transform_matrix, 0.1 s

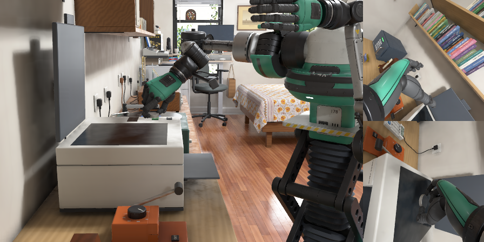R 465 -350 246, 7 -51 -85, 99 15 -1, 20, tips 16 23 106, 17 71 107, 6 45 65, -10 42 58, -22 41 52. L 458 0 538, 44 -90 -4, -90 -44 -3, 96, tips 15 12 123, 21 -106 124, 4 -106 125, -13 -107 122, -28 -104 102. Camera 1217 486 468, -71 -67 -20, -69 73 0
right matrix: -0.131 0.989 0.074 0.465 0.844 0.150 -0.515 -0.350 -0.520 -0.005 -0.854 0.246; gripper: 0.020; thumb: 0.016 0.023 0.106; index: 0.017 0.071 0.107; middle: 0.006 0.045 0.065; ring: -0.010 0.042 0.058; little: -0.022 0.041 0.052
left matrix: -0.012 -0.900 0.437 0.458 -0.050 -0.436 -0.899 0.000 0.999 -0.033 -0.040 0.538; gripper: 0.096; thumb: 0.015 0.012 0.123; index: 0.021 -0.106 0.124; middle: 0.004 -0.106 0.125; ring: -0.013 -0.107 0.122; little: -0.028 -0.104 0.102

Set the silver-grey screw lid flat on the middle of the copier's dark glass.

right matrix: -0.138 0.987 0.079 0.483 0.843 0.158 -0.514 -0.396 -0.520 -0.005 -0.854 0.241; gripper: 0.005; thumb: 0.017 0.026 0.105; index: 0.018 0.068 0.106; little: -0.021 0.041 0.052
left matrix: -0.012 -0.899 0.437 0.458 -0.050 -0.436 -0.899 0.000 0.999 -0.033 -0.040 0.538
